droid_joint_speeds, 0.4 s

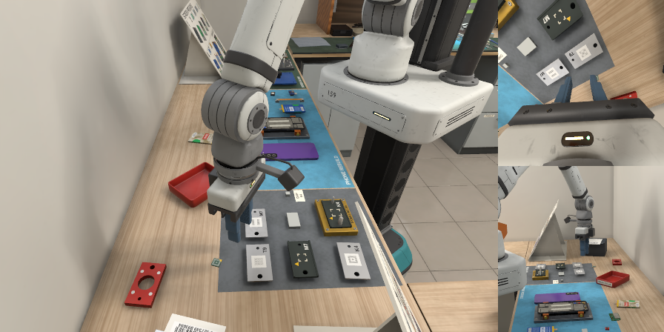R joints -16 49 96 0 36 -104, 603 155 858, -2 -1 -100, 87 50 -2, 34. Torso joints 562. Base. Camera 800 463 1261, -46 -66 -60, -82 58 0

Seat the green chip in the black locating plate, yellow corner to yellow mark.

[0.07, 0.32, -0.41, -0.01, 0.07, -0.34, 0.69, 0.000, 0.000, 0.000, 0.000]
